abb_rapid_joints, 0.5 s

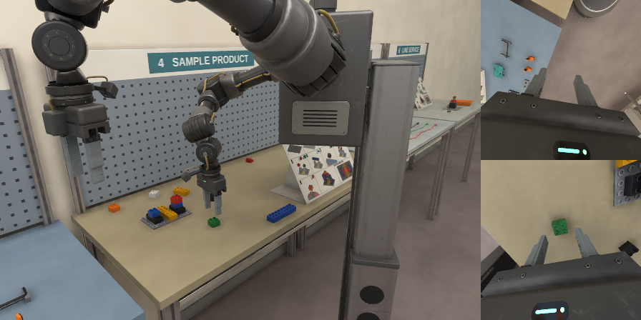R joints 72 8 -111 103 -70 -22 -48, 383 -70 65, 0 0 -100, 78 -62 0, 54. L joints 137 55 -136 117 -74 20 -146, 440 420 380, 0 0 -100, -93 36 0, 54. Torso joints 930. Base. Camera 53 870 575, 22 -92 -32, -97 -23 -3
T_ROB_R: MoveAbsJ [72.3,8.3,-111.3,102.6,-70.4,-22.0,-47.7], vmax, fine, tool0;
T_ROB_R: g_MoveTo 53.5;
T_ROB_L: MoveAbsJ [136.8,55.0,-135.9,117.3,-73.9,19.6,-146.5], vmax, fine, tool0;
T_ROB_L: g_MoveTo 53.5;
Set_torso [929.7];
Set_base [0.0,0.0,0.0];

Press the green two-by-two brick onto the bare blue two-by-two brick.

T_ROB_R: MoveAbsJ [71.5,8.1,-111.6,101.4,-69.6,-22.4,-48.8], vmax, fine, tool0;
